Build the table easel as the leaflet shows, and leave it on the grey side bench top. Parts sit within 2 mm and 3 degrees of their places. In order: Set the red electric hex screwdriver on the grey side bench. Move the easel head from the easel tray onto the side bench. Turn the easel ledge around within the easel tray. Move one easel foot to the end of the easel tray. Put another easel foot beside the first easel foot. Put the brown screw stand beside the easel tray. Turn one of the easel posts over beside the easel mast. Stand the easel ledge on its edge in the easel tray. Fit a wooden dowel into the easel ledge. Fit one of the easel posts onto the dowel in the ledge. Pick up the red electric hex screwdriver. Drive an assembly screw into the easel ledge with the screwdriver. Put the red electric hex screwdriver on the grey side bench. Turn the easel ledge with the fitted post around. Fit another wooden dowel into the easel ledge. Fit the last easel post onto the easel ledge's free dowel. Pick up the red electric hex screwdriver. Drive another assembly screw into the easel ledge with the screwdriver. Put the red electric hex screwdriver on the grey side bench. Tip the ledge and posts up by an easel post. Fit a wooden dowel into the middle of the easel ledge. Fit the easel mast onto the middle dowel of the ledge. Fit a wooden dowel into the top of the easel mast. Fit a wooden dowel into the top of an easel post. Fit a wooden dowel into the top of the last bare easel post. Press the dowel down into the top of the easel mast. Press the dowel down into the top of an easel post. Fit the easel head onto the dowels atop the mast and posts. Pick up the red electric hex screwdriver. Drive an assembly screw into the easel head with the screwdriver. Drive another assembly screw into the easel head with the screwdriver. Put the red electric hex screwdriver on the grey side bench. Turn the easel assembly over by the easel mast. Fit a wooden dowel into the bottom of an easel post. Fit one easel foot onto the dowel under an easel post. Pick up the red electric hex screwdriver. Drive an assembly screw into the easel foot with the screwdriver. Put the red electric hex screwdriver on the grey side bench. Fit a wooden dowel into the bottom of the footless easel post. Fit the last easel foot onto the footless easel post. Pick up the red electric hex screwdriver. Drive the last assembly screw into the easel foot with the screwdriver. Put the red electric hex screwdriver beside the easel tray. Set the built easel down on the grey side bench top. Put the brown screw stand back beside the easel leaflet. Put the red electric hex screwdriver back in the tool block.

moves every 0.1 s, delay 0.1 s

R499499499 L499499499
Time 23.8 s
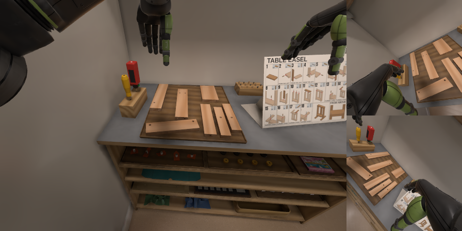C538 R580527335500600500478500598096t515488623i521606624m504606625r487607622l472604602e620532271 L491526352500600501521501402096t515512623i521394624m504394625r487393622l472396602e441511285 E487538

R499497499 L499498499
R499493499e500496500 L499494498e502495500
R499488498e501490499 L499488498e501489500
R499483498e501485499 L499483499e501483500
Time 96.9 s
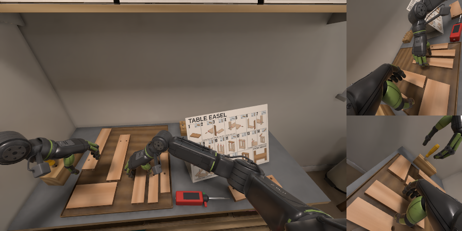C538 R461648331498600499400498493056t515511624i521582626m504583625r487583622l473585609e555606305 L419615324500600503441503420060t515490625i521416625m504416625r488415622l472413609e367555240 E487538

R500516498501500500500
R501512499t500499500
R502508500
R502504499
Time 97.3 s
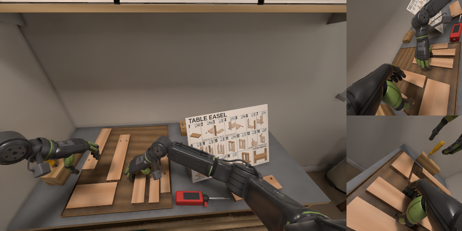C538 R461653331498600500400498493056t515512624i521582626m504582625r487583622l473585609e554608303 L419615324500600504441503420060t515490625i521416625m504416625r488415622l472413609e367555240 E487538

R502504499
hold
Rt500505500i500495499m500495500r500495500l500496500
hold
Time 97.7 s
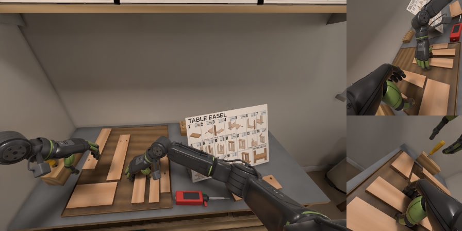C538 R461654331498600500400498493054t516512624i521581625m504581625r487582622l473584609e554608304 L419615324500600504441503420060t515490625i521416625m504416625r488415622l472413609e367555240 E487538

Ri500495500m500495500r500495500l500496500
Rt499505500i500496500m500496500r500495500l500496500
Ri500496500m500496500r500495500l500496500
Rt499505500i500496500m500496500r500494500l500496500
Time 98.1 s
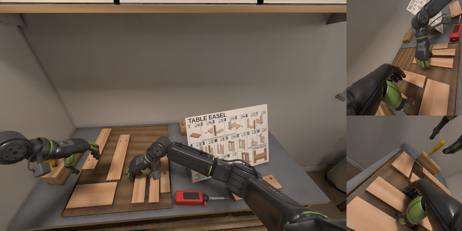C538 R461654331498600500400499493048t516512624i521576625m504576625r487575622l473578609e554608304 L419615324500600504441503420060t515490625i521416625m504416625r488415622l472413609e367555240 E487538

Rt500510500m500499500r500498500l500495500
Rt502531494i500487498m500494499r500496499
Rt504549484i499477494m500489497r501493498
Rt505553478i499475492m500487495r501492498
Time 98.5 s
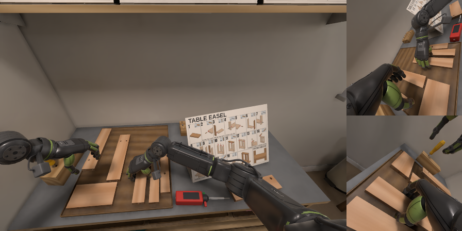C538 R461654331499600501400499493044t516515624i521574625m504574625r487574622l473574609e554608304 L419615324500600504441503420060t515490625i521416625m504416625r488415622l472413609e367555240 E487538

Rt505554477i499472491m500484495l499497500
Ri500471491l499496500
Rl500497500
hold
hold
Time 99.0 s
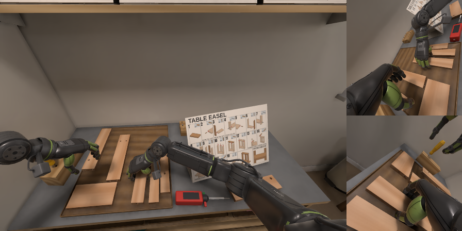C538 R461654331498600500400498493043t517516624i522574625m504574625r488573622l473570609e554608304 L419615324500600504441503419060t515490625i521416625m504416625r488415622l472413609e367555240 E487538

R501495498
R500486498
R494478498
R489478497500500501500
R482488496500499501500e483493505
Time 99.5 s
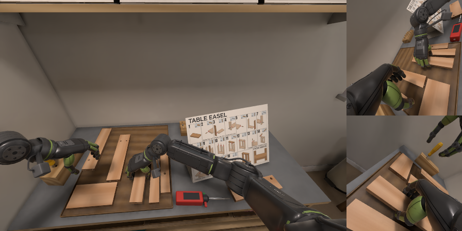C538 R459648330498600500400498493043t517516624i522574625m504574625r488574622l473570609e553606305 L419615324500600503441503420060t515490625i521416625m504416625r488415622l472413609e367555239 E487538

R478501495e478496502
R483510496t502552477i498470490
R492514497
R499513499
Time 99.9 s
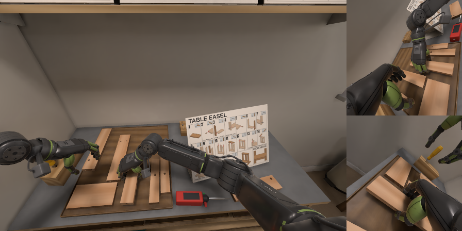C538 R451650329498600500400498492043t517516624i520574625m504574625r488573622l473570609e546606304 L419615324500600503441503420060t515490625i521416625m504416625r488415622l472413609e368555240 E487538

R501510499
R501506499
R501503499
R501503499
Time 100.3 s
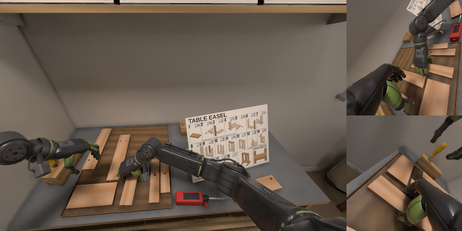C538 R451654329497600500400497492043t517516624i519574625m503574625r488573622l473570609e545607304 L419615324500600504441503420060t515490625i521416625m504416625r488415622l472413609e367555240 E487538

hold
hold
R501499500t501552477
hold
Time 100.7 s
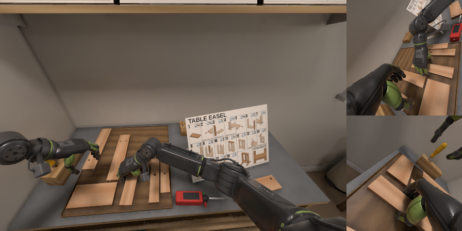C538 R451654329498600500400498492043t517516624i519575625m503574625r488573622l473570609e545607304 L419615324500600503441503419060t515490625i521416625m504416625r488415622l472413609e367555240 E487538

hold
hold
hold
R501498499
Rt500552477m502483494
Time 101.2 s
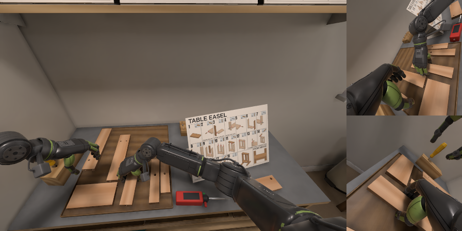C538 R451654329498600500400498492043t517516624i519575625m503574625r488573622l473570609e546607304 L419615324500600504441503420060t515490625i521416625m504416625r488415622l472413609e367555240 E487538

hold
hold
R501499499t500541486i501477494m500487496r500494499
Rt500515498i501492499m500495499r500497500
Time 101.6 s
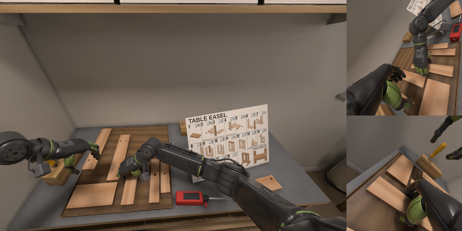C538 R451654329497600500400497492043t514516624i519574625m504575625r487575622l473570609e546607304 L419615324500600503441503420060t515490625i521416625m504416625r488415622l472413609e367555240 E487538

Rt501499500i499501500m500501500r500501500l500501500
Rt501497500i499503500m500503500r500503500l500504500
Rt501496500i499505500m500505500r500505500l500506500
Rt501490499i501513500m500512500r500511499l500513500
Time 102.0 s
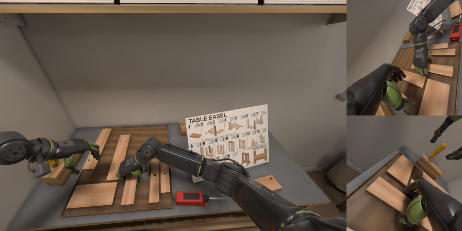C538 R451654329497600500400497492050t515512624i519578625m504577625r487578622l473574609e546607304 L419615324500600504441503420060t515490625i521416625m504416625r488415622l472413609e367555240 E487538

Ri501508500m500513500r500507499l500511500
Rt500496500i502502500
Rt500502501m500503500l500504500
Rt500504501
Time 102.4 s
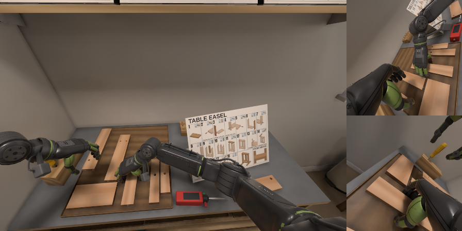C538 R451654329497600500400497492066t515505624i521585626m504589625r487585621l473585610e546607304 L419615324500600503441503420060t515490625i521416625m504416625r488415622l472413609e367555240 E487538

Rt500504500
Rt500504500m500499500
Rm500495500
R501498499t500502500
R502492499t500502500
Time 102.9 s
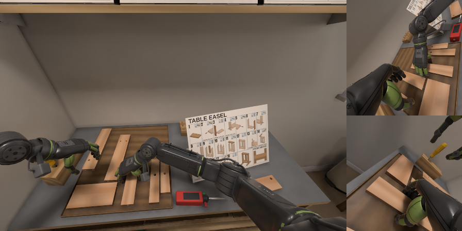C538 R451653329497600500400497492060t515509624i521584626m504585626r487585621l473587610e546607304 L419615324500600503441503420060t515490625i521416625m504416625r488415622l472413609e367555240 E487538

R504485499t500505500i500496500m500495500r500495500l500496500
R511481499m500495500
R520480499t500504500i500495500m500495500r500495500
R531485499t500504500i500495500m500495500r500496500l500497499
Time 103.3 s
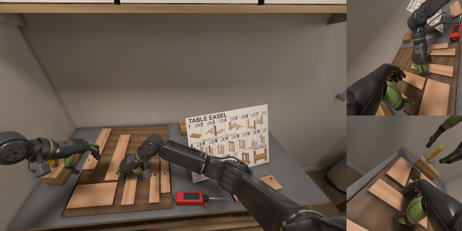C538 R455647329497600500400497492051t515514624i521580626m504580626r487580621l473583610e551606305 L419615324500600503441503420060t515490625i521416625m504416625r488415622l472413609e368555240 E487538

R539491498t500512498i500494499m500496499l500496500
R539495498t500502500i500498500m500498500
R533496498
R524497499499500500500
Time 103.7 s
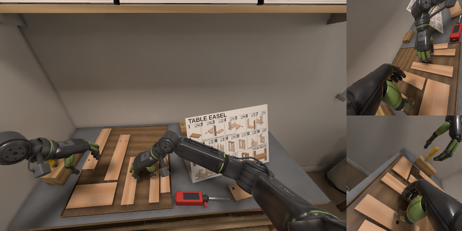C538 R470644328497600500400497492042t515519624i521576626m504576625r487577621l473579610e565606304 L419615324500600504441503420060t515490625i521416625m504416625r488415622l472413609e367555240 E487538

R517497499
R511498499
R507499499
R504499499
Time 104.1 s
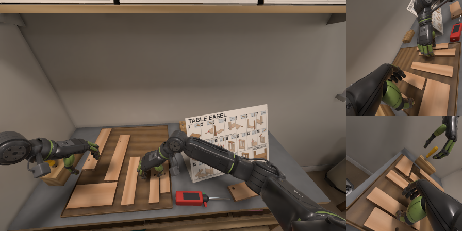C538 R476643328497600500400497492044t515517624i521576626m504576626r487577621l473579610e570605303 L419615324500600503441503419060t515490625i521416625m504416625r488415622l472413609e367555240 E487538

hold
hold
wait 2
R502506500500501500500
R503513500
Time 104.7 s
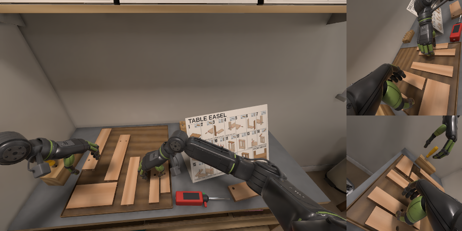C538 R476645328497600500400497493044t515517624i521576626m504576626r487577621l473579610e570606302 L419615324500600503441503420060t515490625i521416625m504416625r488415622l472413609e367555240 E487538

R503517499501501500500
R503517499
R502515499
R503516499t499500500
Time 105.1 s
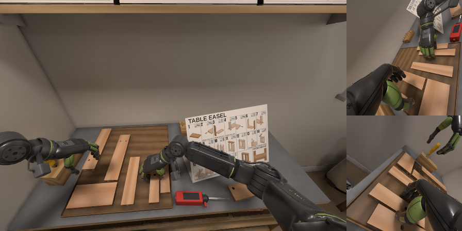C538 R476649329497600501400497494045t516517624i521576626m504576626r487577621l473579610e570608301 L419615324500600504441503420060t515490625i521416625m504416625r488415622l472413609e367555240 E487538

R503518499499500500500
R503519499
hold
Rt499505501i500494500m500495500r500495500l500497500
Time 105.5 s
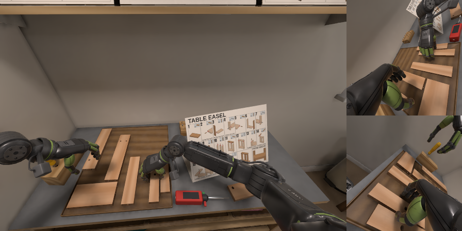C538 R476650330499600501400499494045t516516623i521576626m504576626r487577621l473579610e569607302 L419615325500600504441503420060t515490625i521416625m504416625r488415622l472413609e367555241 E487538

hold
Ri500494500m500494500r500496500l500497500
Ri500494500m500494500r500496500l500497500
Ri500494500m500494500r500496500
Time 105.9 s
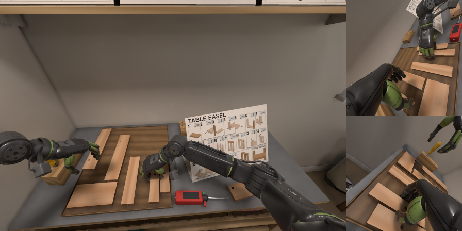C538 R476650330499600501400499494037t516517624i521568626m504569626r487571621l473575610e569607303 L419615325500600504441503420060t515490625i521416625m504416625r488415622l472413609e367555241 E487538

Ri500494500m500494500r500496500l499497500
Rt498499501i500494500m500494500r500496500l499497500
Ri500494500m500494500r500496500l500496500
Ri500493499m500500499r500496500l500495500
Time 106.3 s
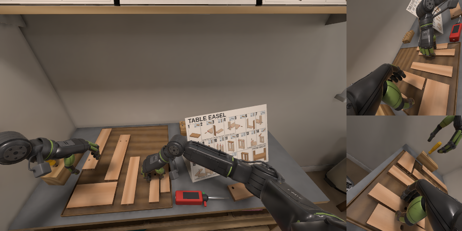C538 R476650330499600501400499494030t516516624i521561626m504562626r487566621l472571610e569607303 L419615325500600504441503420060t515490625i521416625m504416625r488415622l472413609e367555241 E487538

Ri500493499r500496500l500494500
Ri500494500r500496500l500494500
Rt499506500i500498499m500498500r500491500l500489500
R505519498t499509500i500498499m500496500
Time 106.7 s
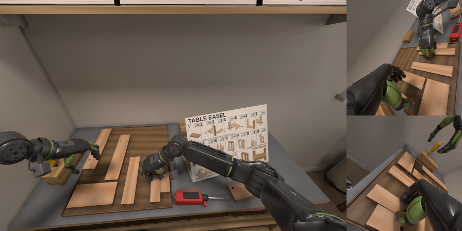C538 R476650330499600501400499494028t516515624i521555626m504563625r487560621l472562610e569607303 L419615325500600504441503419060t515490625i521416625m504416625r488415622l472413609e367555241 E487538

hold
Rt499508500
Ri500498499
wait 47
R503509498
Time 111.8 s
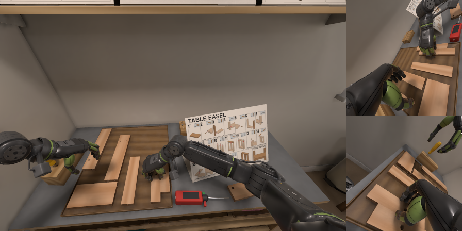C538 R476650330499600501400499494025t517517624i521556625m504560625r487554621l472556610e569607303 L419615325500600504441503420060t515490625i521416625m504416625r488415622l472413609e367555241 E487538

R503499499499500502500
R502488504499505503500
R500479509500510503500
R498480513501514502500t500507499i500494499m500495499r500496500l500497500
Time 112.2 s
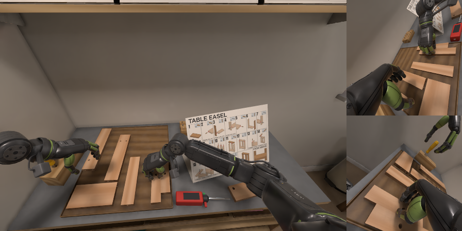C538 R476645330498600500400498501018t516524624i521554624m504560625r487554621l472556610e570606301 L419615324500600503441503420060t515490625i521416625m504416625r488415622l472413609e367555239 E487538

R497487516501517501500t499506500i500498501m500496500
R497492518500518500500t499505501i500498501m500496501
R497494519500518500500t500504501m500497501
R496494519500518500500t500505500m500495500
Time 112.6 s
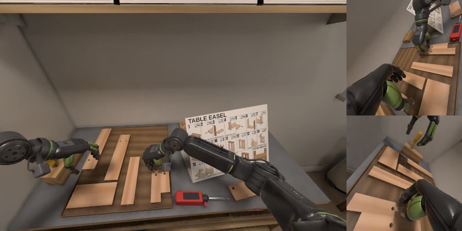C538 R475642339497600500404498528007t515530624i521551625m504554626r487551621l472553610e568606303 L419615324500600504441503419060t515490625i521416625m504416625r488415622l472413609e367555240 E487538

R496494518500518500500t500507500
R497495519500518500500t500506500
R496496520500518500500t500506500
R495497521501518500500t500506500
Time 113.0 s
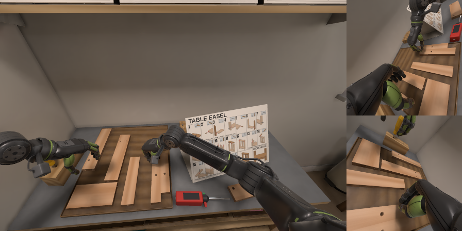C538 R473640347498600500415498553000t515538624i521551625m504551625r487551621l472553610e563606304 L419615324500600503441503420060t515490625i521416625m504416625r488415622l472413609e367555240 E487538

R494499522501518500500t500506500
R494501523500518500500t501515494i499492497m500496498e481497505
R493502524500518500500t504529486i498483493m500492496
R492503526500518500500t503521490i498487494m500494497
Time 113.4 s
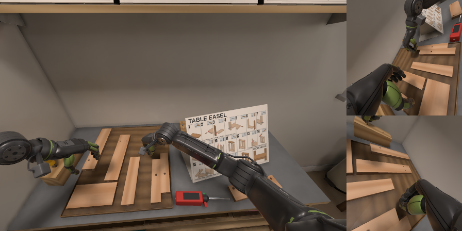C538 R470640358498600500433499574000t514544623i521551626m504549624r487551621l472553610e555605305 L419615324500600503441503420060t515490625i521416625m504416625r488415622l472413609e367555240 E487538

R491505527500518500500t502511496i499491497m501497499
R491507528501517499500t501500499i500497499m501500500
R490509529501517500500t501499499i501497499m500501500
R490509530501518500500i500498499
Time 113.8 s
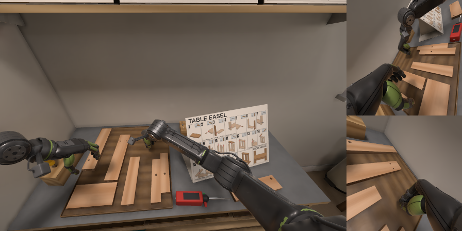C538 R465644371498600500455499589000t514541624i521550625m504549625r487551621l472553610e542603307 L419615324500600504441503420060t515490625i521416625m504416625r488415622l472413609e367555239 E487538

R490510528501518500500
R492513521501513500500t501503499m500499500e469482503
R496516513501508500500m500499500e478484503
R500515506501504500500i501502500e486491501
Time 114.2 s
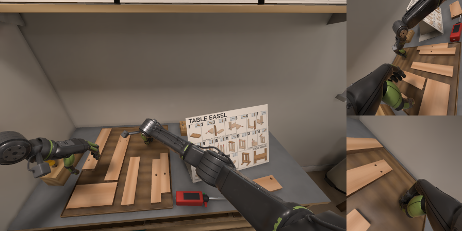C538 R461650381499600500474500597000t513540623i521548625m504549625r487551621l472553610e529596308 L419615324500600504441503419060t515490625i521416625m504416625r488415622l472413609e368555239 E487538

R501512501e492496499
R501508499e495498500
R501505499e496497500
hold
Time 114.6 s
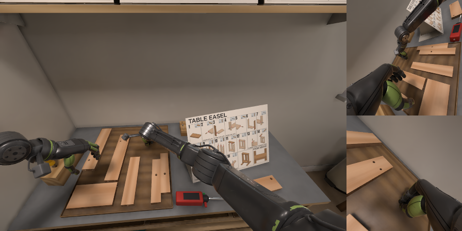C538 R461654381499600501475499597000t513539623i522548625m504549625r487551621l472553610e527595308 L419615324500600504441503420060t515490625i521416625m504416625r488415622l472413609e367555240 E487538

Rt503518493i499494497m501496498
Rt505532484i498486493m501492496
Rt507538478i498482490m501490495
R502499499
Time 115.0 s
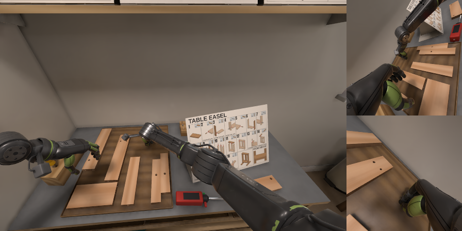C538 R461654382499600501475499597000t512545622i520548625m504549625r487551621l472553610e527595308 L419615324500600503441503420060t515490625i521416625m504416625r488415622l472413609e367555240 E487538

R502492499i499481489m501490494
R502482497t508532481m500490494r500501500e509493508
R503476491500496500500t505519490i499491495m499497496r500508501l499506501e520494510
R507477483500491500500t503490501i500514501m499515500r500515501l498514501
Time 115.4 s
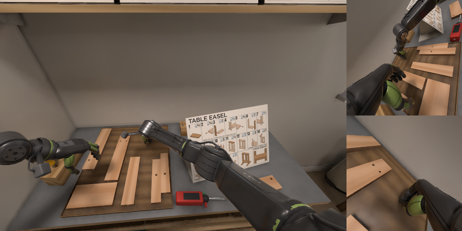C538 R461648380499600501473499596000t512548621i521550625m503551625r487553621l472555610e532593310 L419615324500600503441503420060t515490625i521416625m504416625r488415622l472413609e368555239 E487538

R508485474500486500500t503469503i501526501m500523501r500524500l499525500
R509494469499483500500t502467504i500522501m500523501r501517500l501521499
R510498467499482500500i500517500m500515500r500513500
R510498467500482501500r500507500l501505499
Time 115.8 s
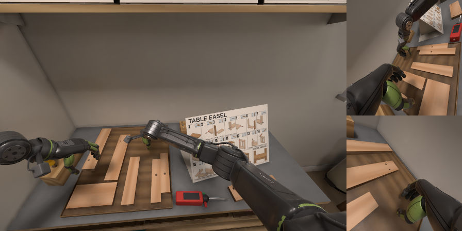C538 R465644368499600501451498587044t515517625i521576626m504577626r488576622l472580610e547597311 L419615324500600504441503420060t515490625i521416625m504416625r488415622l472413609e367555239 E487538

R510499467499482501500m500503500
R510498467499482500500
R509498467500481500500i500501500e525499498
R509498467500481500500
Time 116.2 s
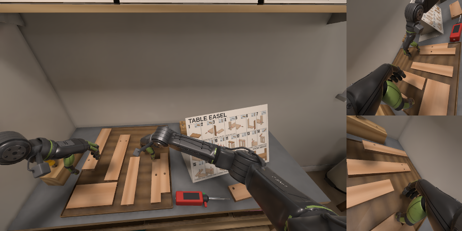C538 R468644353498600501429498571050t515514625i521579626m504579626r487581622l472582609e560599309 L419615324500600503441503419060t515490625i521416625m504416625r488415622l472413609e367555239 E487538

R510498467499482500500
R510499467499482500500
R509498468500482501500
R509498468500482501500
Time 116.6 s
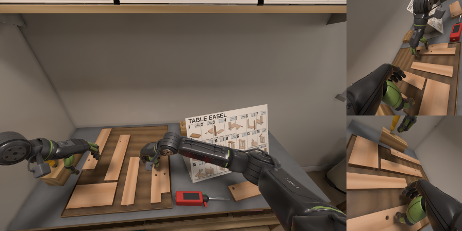C538 R472643339498600501413498548051t515514625i521580626m504580626r487581622l472582609e569599307 L419615324500600503441503420060t515490625i521416625m504416625r488415622l472413609e367555240 E487538

R510498468499482500500
R510498468499482500500
R509498467500482500500
R509498467500483500500
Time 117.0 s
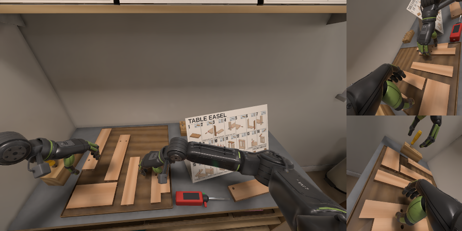C538 R476643325497600500403497523051t515514625i521580626m504580626r487581622l472582609e576598306 L419615324500600503441503420060t515490625i521416625m504416625r488415622l472413609e367555240 E487538

R510498469500483500500
R509498471500483500500
R507499476499487500500
R505499481499490500500
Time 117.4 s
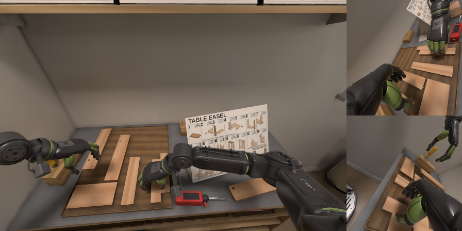C538 R479643313497600500400497499051t515514625i521580626m504580626r487581622l472582609e580597305 L419615324500600504441503420060t515490625i521416625m504416625r488415622l472413609e367555240 E487538

R504499487500493500500
R503499493500496500500
R502499497
hold
